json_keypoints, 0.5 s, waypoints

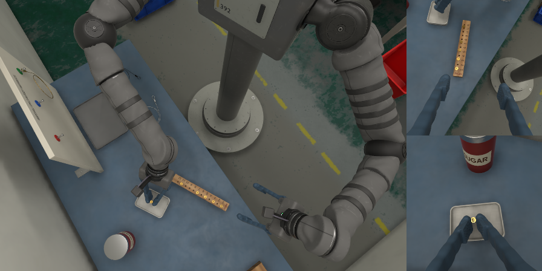R 671 68 39, 55 14 -82, 24 -97 0, 7. L 492 334 133, 5 -56 -82, -100 -9 1, 90. Camera 576 207 924, -21 -14 -97, -59 81 1
{"right": {"points": [604.8, 51.1, 137.6, 668.0, 81.0, 39.1, 674.6, 54.3, 39.0]}, "left": {"points": [486.5, 401.4, 232.3, 437.6, 328.5, 133.7, 546.8, 338.8, 133.0]}}

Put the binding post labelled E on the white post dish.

{"right": {"points": [605.5, 48.6, 123.7, 669.3, 75.1, 25.1, 674.1, 55.7, 25.0]}, "left": {"points": [486.9, 401.5, 231.9, 437.7, 328.5, 133.6, 546.9, 338.6, 132.7]}}
